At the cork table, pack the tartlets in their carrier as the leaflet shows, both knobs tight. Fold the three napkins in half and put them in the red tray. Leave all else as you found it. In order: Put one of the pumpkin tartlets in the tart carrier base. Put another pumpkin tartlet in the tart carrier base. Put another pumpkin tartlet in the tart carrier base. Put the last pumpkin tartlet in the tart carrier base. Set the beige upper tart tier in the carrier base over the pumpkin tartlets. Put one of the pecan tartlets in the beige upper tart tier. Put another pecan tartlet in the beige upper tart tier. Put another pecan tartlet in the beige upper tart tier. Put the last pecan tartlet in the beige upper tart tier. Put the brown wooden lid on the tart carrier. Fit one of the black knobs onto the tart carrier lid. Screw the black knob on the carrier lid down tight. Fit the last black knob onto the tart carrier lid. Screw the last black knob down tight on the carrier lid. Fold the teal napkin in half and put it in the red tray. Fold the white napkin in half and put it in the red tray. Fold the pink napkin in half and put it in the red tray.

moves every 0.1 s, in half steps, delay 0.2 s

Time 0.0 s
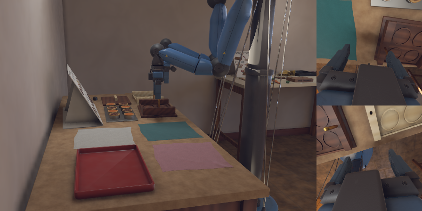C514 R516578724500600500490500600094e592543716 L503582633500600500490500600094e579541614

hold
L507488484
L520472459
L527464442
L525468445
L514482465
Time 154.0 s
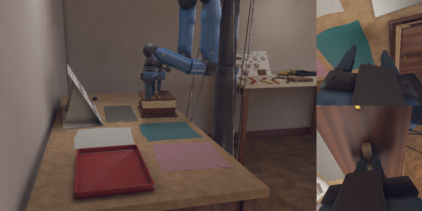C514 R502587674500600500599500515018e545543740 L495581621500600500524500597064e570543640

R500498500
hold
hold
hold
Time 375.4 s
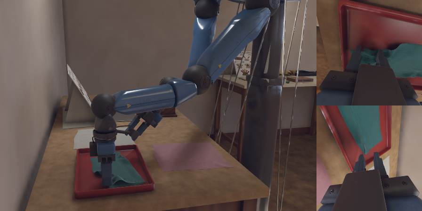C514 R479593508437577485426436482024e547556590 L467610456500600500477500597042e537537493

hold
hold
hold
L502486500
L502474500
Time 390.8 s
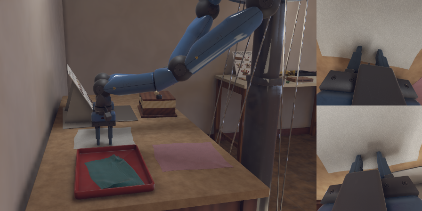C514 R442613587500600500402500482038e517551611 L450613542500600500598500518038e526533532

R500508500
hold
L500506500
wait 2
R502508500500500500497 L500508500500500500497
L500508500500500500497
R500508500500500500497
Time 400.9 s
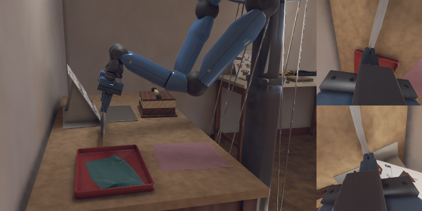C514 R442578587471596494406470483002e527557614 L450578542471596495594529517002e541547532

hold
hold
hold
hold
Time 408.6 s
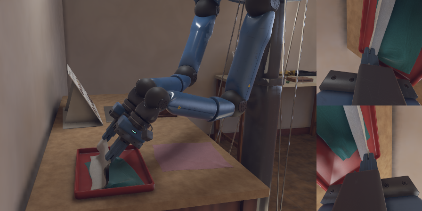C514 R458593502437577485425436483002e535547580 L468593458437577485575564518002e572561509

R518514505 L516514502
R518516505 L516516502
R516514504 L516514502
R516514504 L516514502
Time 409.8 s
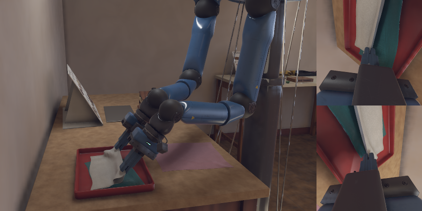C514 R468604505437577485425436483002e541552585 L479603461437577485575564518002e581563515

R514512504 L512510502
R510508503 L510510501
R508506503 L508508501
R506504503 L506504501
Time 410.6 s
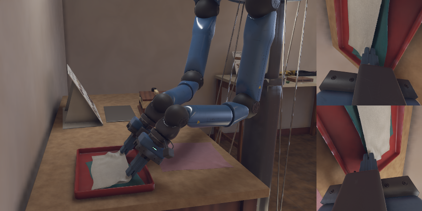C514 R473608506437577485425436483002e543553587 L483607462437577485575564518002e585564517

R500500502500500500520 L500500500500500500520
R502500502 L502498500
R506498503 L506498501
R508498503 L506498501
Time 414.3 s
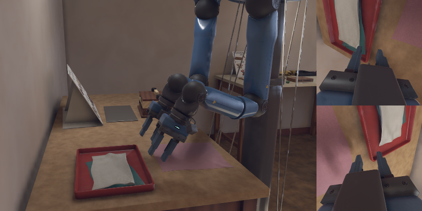C514 R496596517453588489414452482038e551559596 L506596472453588489586548519038e595565524

R565508542507502469500 L561508541507502469500
R565506540507504469500 L561506541507504467500
R565506540507504469500 L561508541507504467500
R563510540507502469500 L559512539507504469500
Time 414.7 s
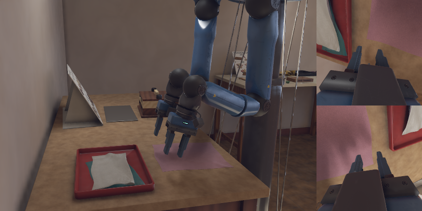C514 R510598526475597495405474482038e552560601 L519598482475597494595526519038e598565526

R559520539506502473500 L555522536506502473500
R554530534503502478500 L549530536505502479500
R544536529502502486500 L540534528
R531536521 L529534520501500496500
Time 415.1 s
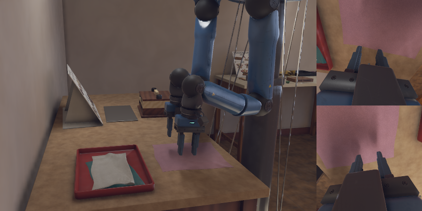C514 R522600533494600499402494483038e554562606 L530601489494600499598506517038e601564527

R522530515 L520530513
R515522510 L513522508
R505512505 L507512505
R500504500
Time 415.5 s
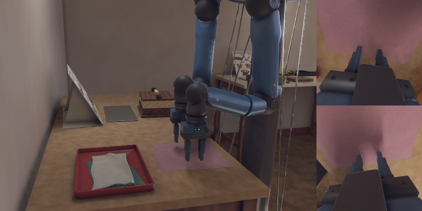C514 R530608539500600500401500484038e557563612 L538609494500600500599500517038e607563530

hold
hold
R500502500 L500502500
R500506500 L498506500
R498510500 L498508500
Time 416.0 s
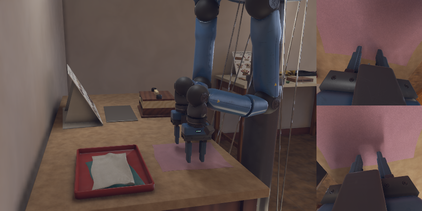C514 R531610539500600500401500484038e557564613 L538610495500600500599500517038e609563531

R498510500 L498508500
R498508500 L500508500
R498508500 L500508500
hold
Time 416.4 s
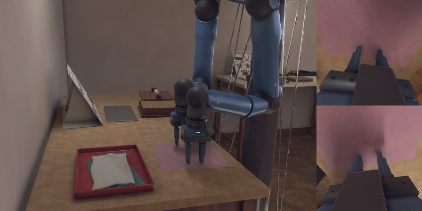C514 R530611539500600500401500484038e557564613 L538611494500600500599500517038e608563530

hold
hold
R502500500 L500500500
R502504500 L500504500
R500506500 L500506500
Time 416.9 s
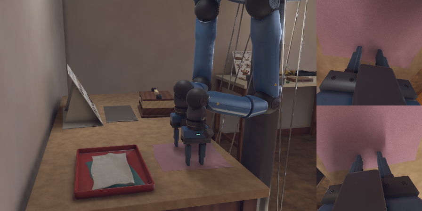C514 R530612539500600500401500484038e557564613 L538612494500600500599500517038e609563531

R500506500 L500508500
R500506500 L500508500
R500508500 L500508500
hold
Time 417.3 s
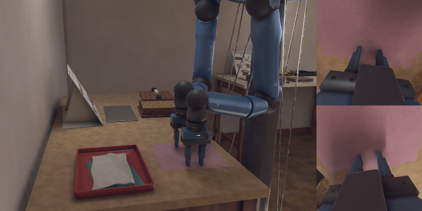C514 R530613539500600500401500484038e557564613 L538613494500600500599500517038e609563531

R500506500
hold
hold
L500506500
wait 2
R500506500500498500497 L500506500500500500497
R500506500500498500497 L500506500500500500497
L500508500500500500497
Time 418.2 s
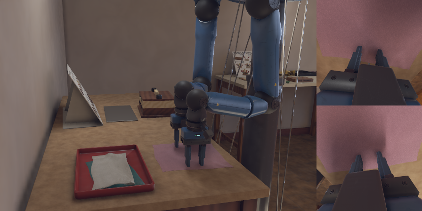C514 R530613539500600500401500483038e557564613 L538613494500600500599500517038e608563530

R500506500500500500497
R498506500500500500497 L500506500500500500497
R498506500500500500497
L498506500502500500497
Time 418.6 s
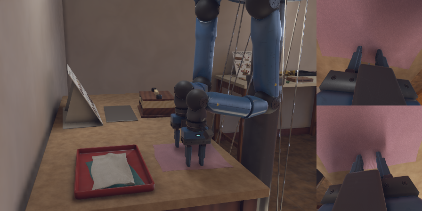C514 R530613539500600500401500483035e557564613 L538613494500600500599500517036e608563530

R498506502500500500497
L500508500500500500497
R500508500500500500497
L500508500500500500497
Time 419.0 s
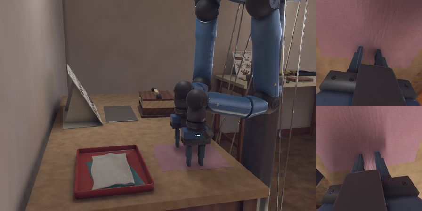C514 R530613539500600500401500483031e557564613 L538613494500600500599500517031e608563530

R500506500500500500497
L498508500500500500497
R498506500500500500497
R498508500 L498506500500500500497
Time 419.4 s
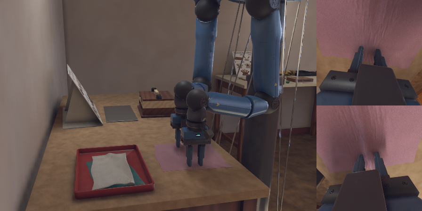C514 R530613539500600500401500483027e557564613 L538613495500600500599500517029e608563530

R498508500500500500497
R498506502 L498508500502500500497
R498506502500500500497
L500508498500500500497
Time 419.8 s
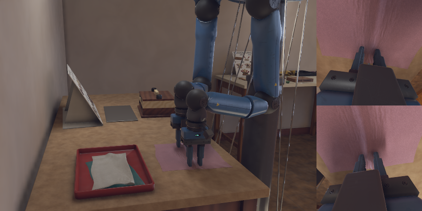C514 R530613539500600500401500483024e557564613 L538613495500600500599500517025e608563530

R498508500502500500497
L500508500500500500497
R500506500500500500497
L498508500500500500497
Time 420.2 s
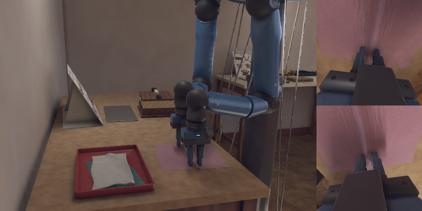C514 R530613539500600500401500483020e557564613 L538613495500600500599500517022e608563530

R498508500500500500497
L498508500500500500497
R498506500500500500497
L498508498502500500497
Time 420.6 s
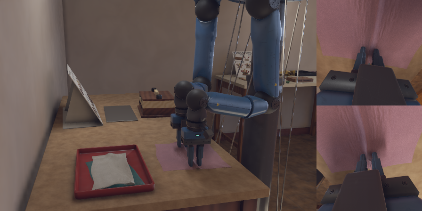C514 R530613539500600500401500483017e557564613 L538613495500600500599500517019e609563530

R498508500500500500497
L498508500500500500497
R498508502500500500497
L500508498500500500497
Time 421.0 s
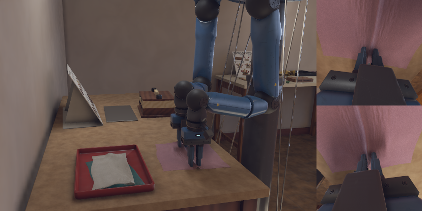C514 R530613539500600500401500483013e557564613 L538613495500600500599500517016e608563530

R498506502500500500497
L498508500500500500497
R500508500502500500497
L500508498500500500497
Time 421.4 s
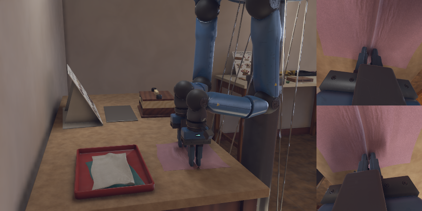C514 R530613539500600500401500483009e557564613 L538613495500600500599500517013e608563530

hold
R498508502500500500497 L498508500500500500497
hold
L498508498500500500497
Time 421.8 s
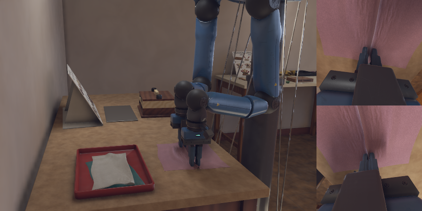C514 R530613539500600500401500483002e557564613 L538613495500600500599500517009e609563531

hold
L498506500500500500497
R498508500500500498506
L500508498
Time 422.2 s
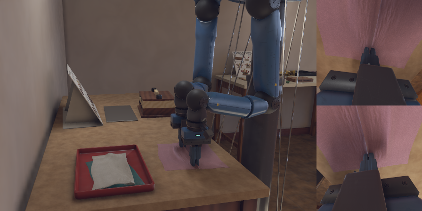C514 R530613539500600500401500483002e557564613 L538613495500600500599500517002e608563530

R498506502500500500500
hold
R498508500 L500506500500500500506
hold
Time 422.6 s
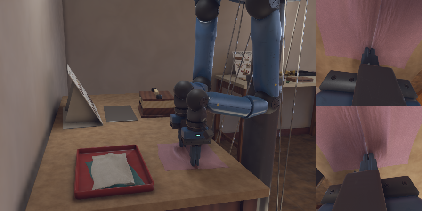C514 R530613539500600500401500483002e557564613 L538613494500600500599500516002e609563530

L500508500
hold
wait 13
R498506502500500500490 L500508500500500498490
hold
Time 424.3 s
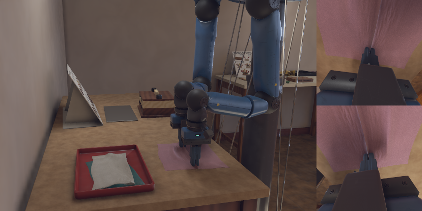C514 R530613539500600500401500483002e557564613 L538613495499600500599501517002e609563531

hold
hold
hold
hold
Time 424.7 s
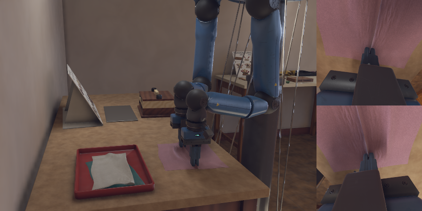C514 R530613539500600500401500483002e557564613 L538613495500600500599500517002e608563530

hold
R498502500 L500504498
R498490500e500484502 L500492498e502484502
R500472502e502466502 L500472500500500500500e502466500
R500456502e500456500 L500456500e500456500
R502448502e500456498 L500446500e498458500
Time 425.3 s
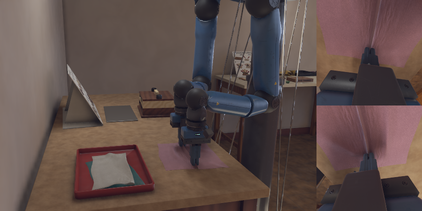C514 R530612539500600500401500483002e557563613 L538613494500600500599500516002e608562530

R502452500e500458498 L500450500e498458500
R500458500e500458500 L500458500e500458500
R498460500e500458500 L500462500e500458500
R500460500e500458500 L500462498e500458500
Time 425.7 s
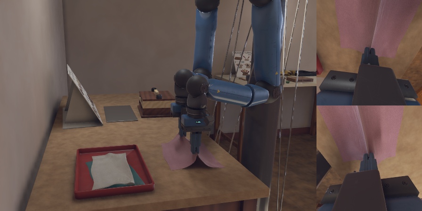C514 R530601539500600500401500483002e557553613 L538601495500600500599500516002e608553530

R500468500e500458502 L500468500e502458500
R500482502e502470502 L500480500e502470500
hold
hold
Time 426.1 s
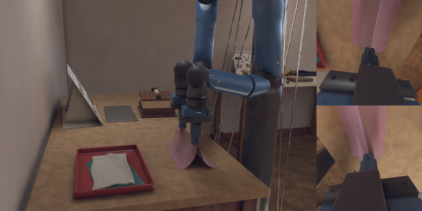C514 R530593539500600500401500483002e557544613 L538593494500600500599500516002e608543530

R500500500
hold
hold
hold
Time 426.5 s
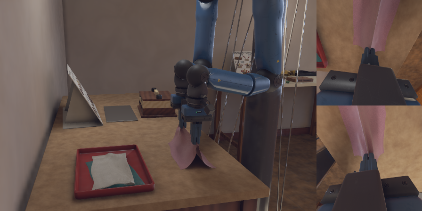C514 R530593539500600500401500483002e557542613 L538593494500600500599500516002e609542530

hold
R500496500 L500496500
R500492500 L500492500
R500486500 L500488500
R498482500 L498484498
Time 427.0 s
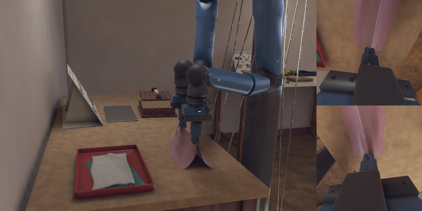C514 R530593539500600500401500483002e557542613 L538592494500600500599500516002e609542530

R498478502 L498478498
R498474502 L498474500
R496470499 L496470499
R492468497 L493466495
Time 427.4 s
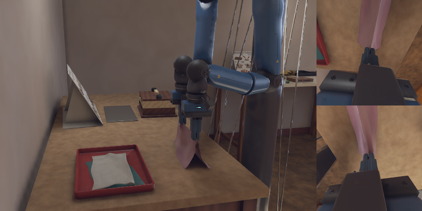C514 R530588539500600500401500483002e557542613 L537588494500600500599500516002e608542530

R487468494502500502500 L485466490500498502500
R478468487501500506500 L478470487499498504500
R466474481499498508500 L468474481499500508500
R459482478498498512500 L461480476499500510500
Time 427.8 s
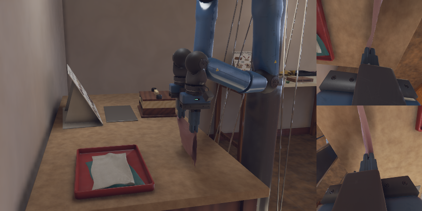C514 R527581537499600500401499483002e556542610 L535581493499600500599501517002e605543529

R455484477498500514500 L457484474498498512500
R455484477498500514500 L457486476496498514500
R455486475498498514500 L457486476496498514500
R455486475498498514500 L457486476498498514500
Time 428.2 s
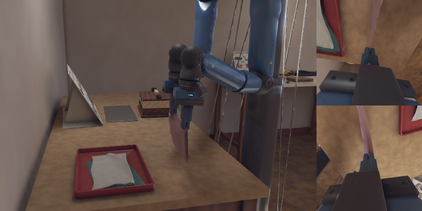C514 R518577532491600498402490482002e554541605 L526577488491600499598509518002e599543526

R455486475498500514500 L457486474498500514500
R455488475498500514500 L457488474496500514500
R453490475498498512500 L455488475496498514500
R453490477498498514500 L455490475498498514500
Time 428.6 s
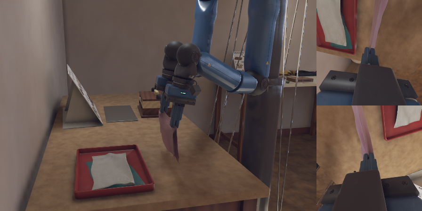C514 R509574527481598497404480482002e551539600 L517574482481598497596519518002e594543523

R453494477496500514500 L455494475498498512500
R453496475496500514500 L455496473496498514500
R455496475498498514500 L457496476496500514500
R455496477498498514500 L457494476496500514500
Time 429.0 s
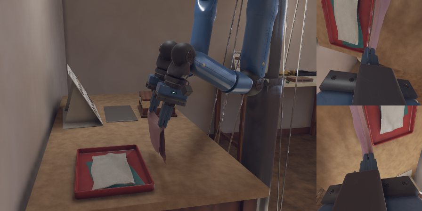C514 R498573521472596494406471482002e548537595 L507573477472596495594529519002e588543520

R453498479498500514500 L455496475496498514500
R451498479498500514500 L453498477498498514500
R450498481498498514500 L453498479498498514500
R450498481496498514500 L452498481496498512500
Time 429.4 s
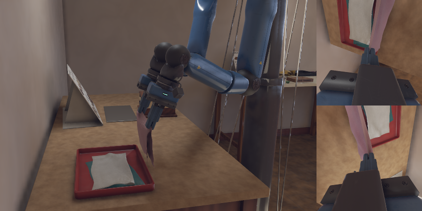C514 R488572516462592493410461481002e545535591 L497572471462592492590538519002e584543517

R450500483496500514500 L452498481496498512500
R450500483498500512500 L454500481496498514500
R450498483498498514500 L454500481496500514500
R452500483498498514500 L452498481496500514500
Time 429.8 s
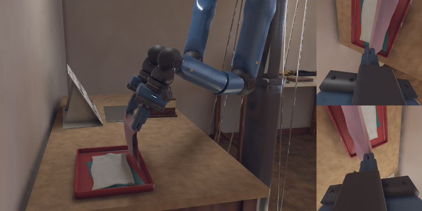C514 R478572512455589490413454481002e542532587 L488572468455589491587546519002e579542514

R450500483496500514500 L452498481496498514500
R450500483496500514500 L454500481496498514500
R450500483498498514500 L452498481496498514500
R452500483498498512500 L452498481498498514500
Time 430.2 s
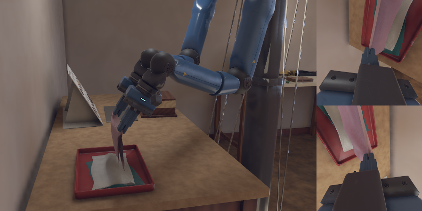C514 R466572507445583488419444482002e538529584 L476572463446583488581556518002e575541511

R454500483496500512500 L456500481498498512500
R458502486497500510500 L462502484497500510500
R463504489499500506500 L464502487497500506500
R467506489 L468506487
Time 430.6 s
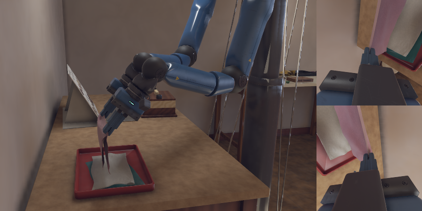C514 R455572503438577486425437482002e534526580 L466572459438578486575563518002e570539508

R473510492 L473508490
R477512495 L479510493
R482512497 L482510495
R488510498 L486510496
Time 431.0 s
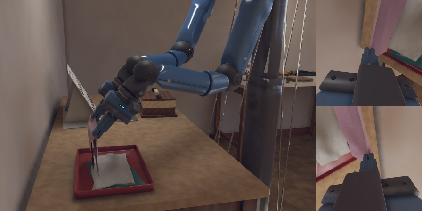C514 R449573500437576485426435482002e529521576 L459574457437576486574564518002e565537506

R490508499 L490508497
R494506501 L494506499
R498504502
hold
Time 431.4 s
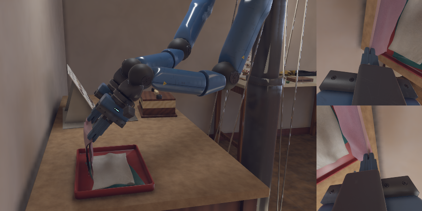C514 R445576499437576485426435482002e527518574 L456576456437577486574564518002e562535504

hold
hold
hold
hold
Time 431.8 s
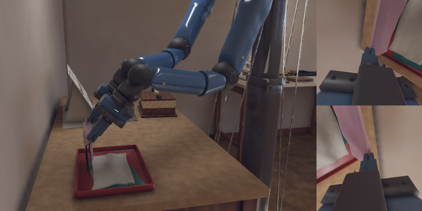C514 R445576499437576485426435482002e526517573 L456576456437576485574564517002e562535504

hold
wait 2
R500502502 L500502500
R502506502 L502504500
R502510500 L502508500
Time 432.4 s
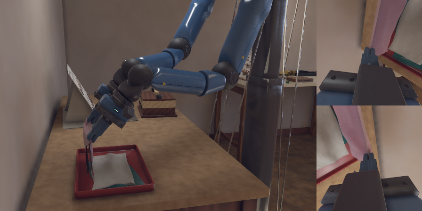C514 R445576500437576485426435482002e526517573 L456576456437576485574564517002e562535504

R502512500 L502512498
R502512500498500500500 L504516499
R504516503 L506516501
R507518505 L508516503
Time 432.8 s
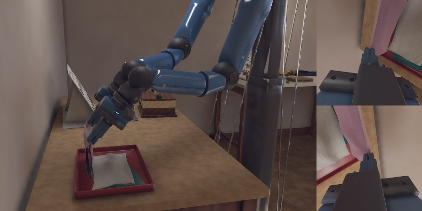C514 R446578500437576485426435482002e526517573 L456578456437576485574564517002e562535504

R512516504 L512516504
R516514504 L516514502
R519512505 L518510503
R519512505 L520510503
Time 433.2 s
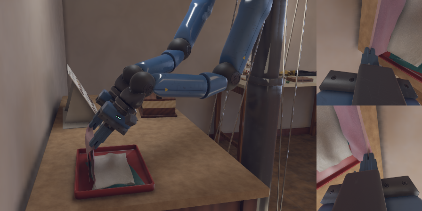C514 R447582500437576485425436483002e527518574 L457582456437577485575564517002e563536505

R519510505 L519510505
R519510507 L518510505
R517510507 L520510503
R518510505 L520510503
